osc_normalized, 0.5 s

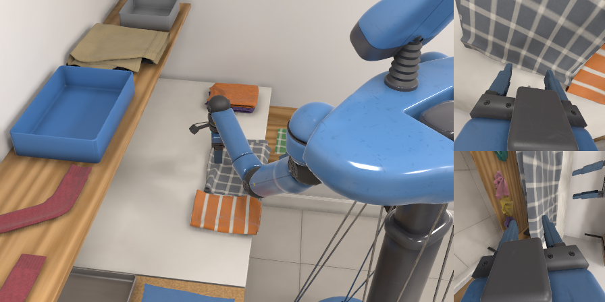R 495 -121 798, 55 65 -53, 34 41 85, 52. L 646 83 849, 11 -7 -99, -81 57 -13, 69. Base. Camera -619 1016 2083, 63 -48 -62, -60 -80 2

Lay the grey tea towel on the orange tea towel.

[0.240, 0.008, -0.194, 0.105, -0.086, 0.103, -0.17, 0.230, -0.062, -0.214, 0.122, 0.159, -0.232, -0.54, 0.000, 0.000, 0.000]
